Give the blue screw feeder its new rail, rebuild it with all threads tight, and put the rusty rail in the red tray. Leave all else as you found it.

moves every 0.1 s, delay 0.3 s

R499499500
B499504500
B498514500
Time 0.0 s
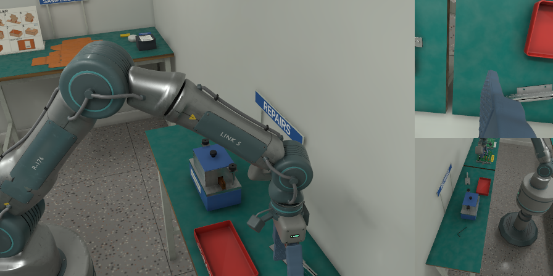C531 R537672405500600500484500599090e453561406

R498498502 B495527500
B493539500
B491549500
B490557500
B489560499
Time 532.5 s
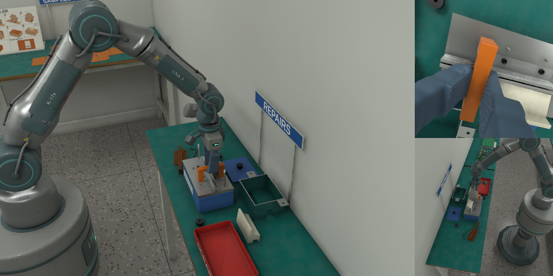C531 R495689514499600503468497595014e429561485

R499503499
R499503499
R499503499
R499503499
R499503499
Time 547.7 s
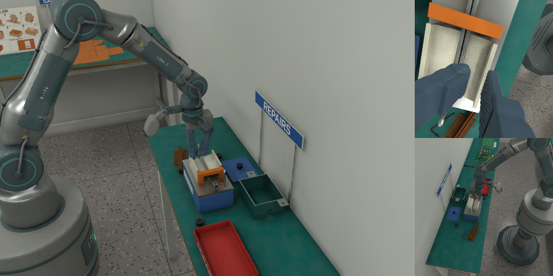C531 R485678521499600500405499468017e420555486

R552503477
R549510478500501498500
R539526482
R526542488500500498503
R512550494
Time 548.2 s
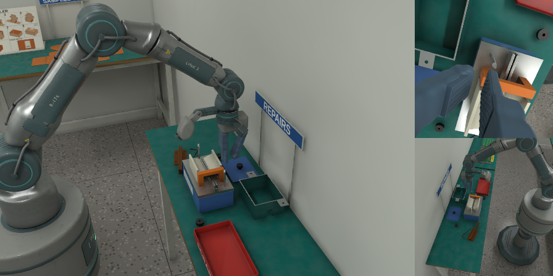C531 R516679507499600500405499468013e438568482

R503548499
R498530500500500499497
R498510500
hold
hold
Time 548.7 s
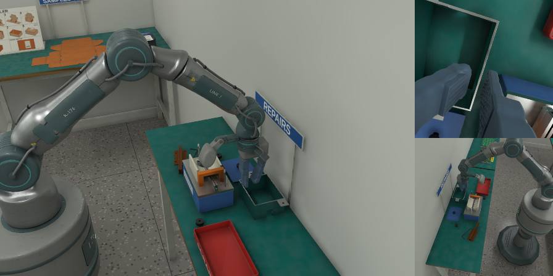C531 R524701504499600500405499468016e449581483

hold
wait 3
R498498500
hold
hold
hold
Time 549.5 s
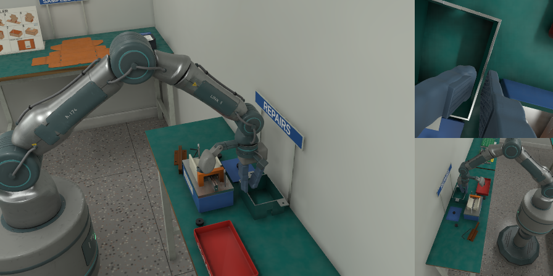C531 R524702504500600500405500468011e449580483

R499504500
R499510499
R499513499
R499513499
R499512500
R499508500500500500503
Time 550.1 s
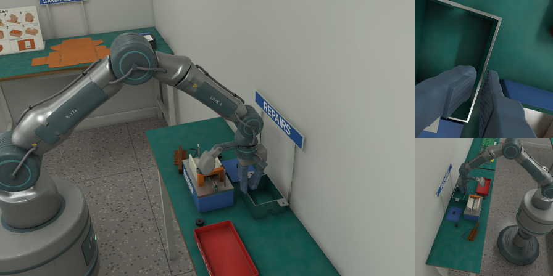C531 R523706504500600500405500468011e451582483

R500504500500500500503
R501500500500500500503
R500499500500500500503
R499498500500500499495
R499499499500500499486
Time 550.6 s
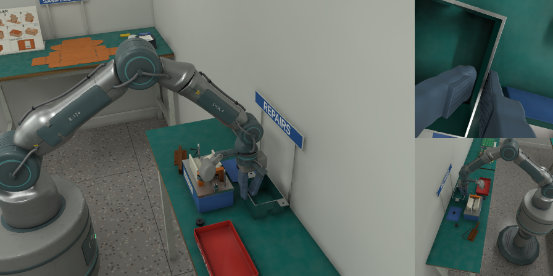C531 R524710504500600500405500468014e452585484

hold
hold
hold
hold
hold
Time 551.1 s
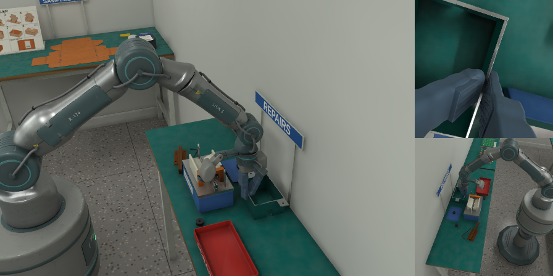C531 R524710504500600500405500468002e452585484

R499482500
R499465500
R499454500
R499452499
R499452500
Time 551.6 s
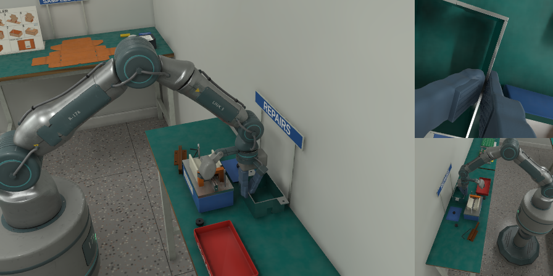C531 R524703504500600500405500468002e450581483

R495454501
R487457504
R479461506
R470470509
R463479512
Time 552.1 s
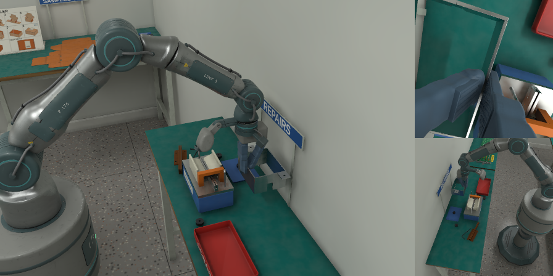C531 R521679505500600500405500468002e440569481

R459488514500500501500
R458493514
R457495514
R457495514
R457495514
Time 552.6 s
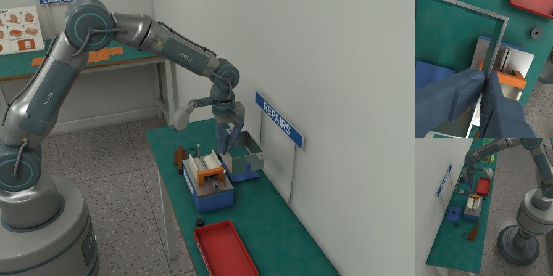C531 R502670512500600499405500468002e425557482

R459498513
R468510510
R480521506
R491517502
hold
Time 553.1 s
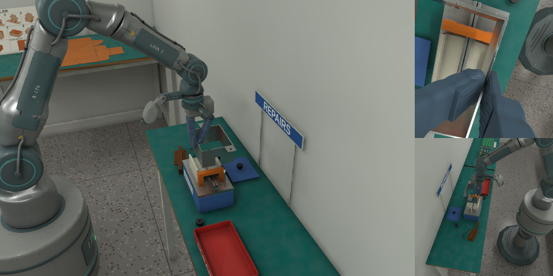C531 R481670520500600499405500468002e412550483

hold
hold
hold
hold
R500498499
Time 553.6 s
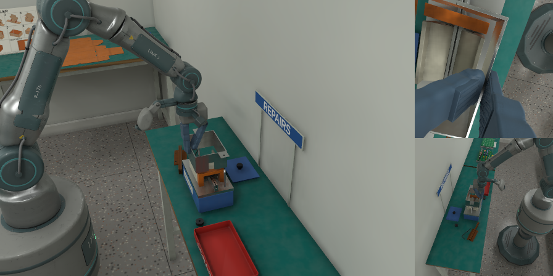C531 R478675521499600500405499468002e413551485

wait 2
R500506499
R500513499501499500500
R500517499
R500516499
R499516499500500499500
R498516498
